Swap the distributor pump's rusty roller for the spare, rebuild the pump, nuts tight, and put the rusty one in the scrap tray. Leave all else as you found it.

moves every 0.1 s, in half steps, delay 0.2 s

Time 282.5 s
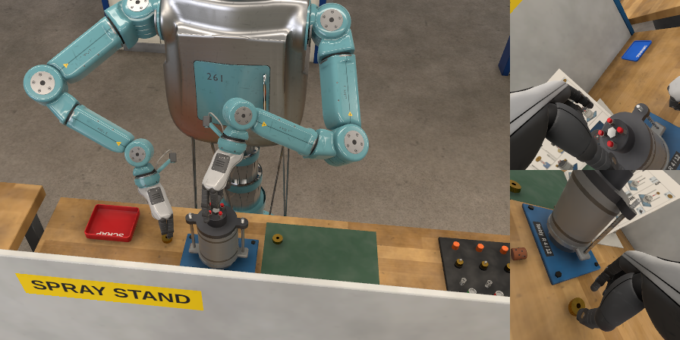C546 R443785473500600500540500408021t515522624i515572625m506544574e373702518 L481740457500600500539500592066t515510624i515401625m506457574e557721486

L592534497500516500500t500491499i500512500
L598536519500516500500t500489500i500512500
L590534544500516500500t500488500i500511500
L580536561501516498500t500488500i500505500
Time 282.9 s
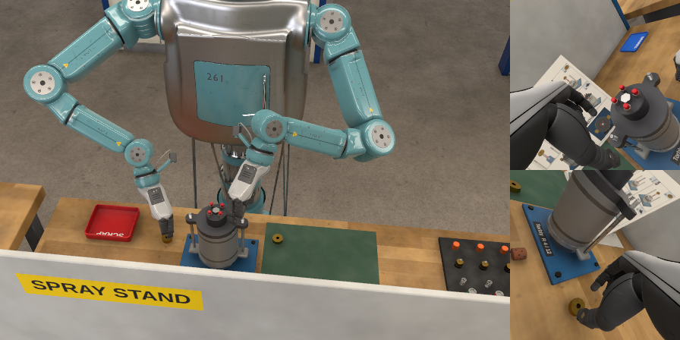C546 R443785473500600500540500408021t515522624i515572625m506544574e373702518 L495746454500600500546501589045t515497624i515417625m506457574e574722491

L569550565503514500500t500490500i500504500
L558568556503512500500t500502500i500501500e576484568
L540588540500508500500t501492499i501513498m500500499e551494558
L524600524t500499500i500501500m500500501
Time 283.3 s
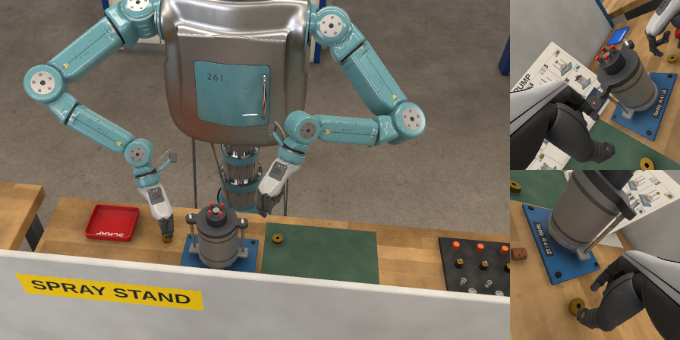C546 R443785473500600500540500408021t515522624i515572625m506544574e373702519 L512754466500600500556500583027t515483624i515427625m506457574e595721506

L510602513t500495500m500500501
L503594505
L500570503
L500542500
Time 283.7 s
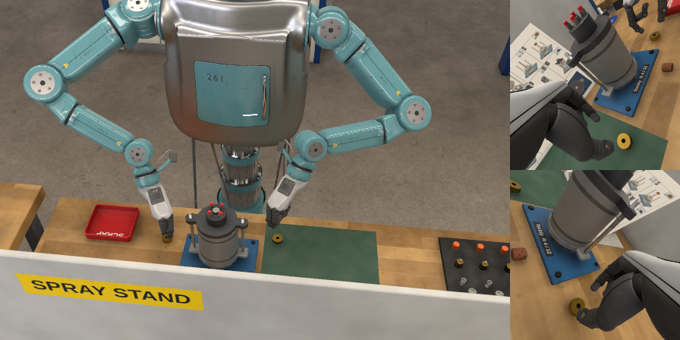C546 R443785473500600500540500408021t515522624i515572625m506544574e373702518 L518777472500600500559500581022t515480624i516430625m506457574e602722517

L498518499
hold
L500500500
hold
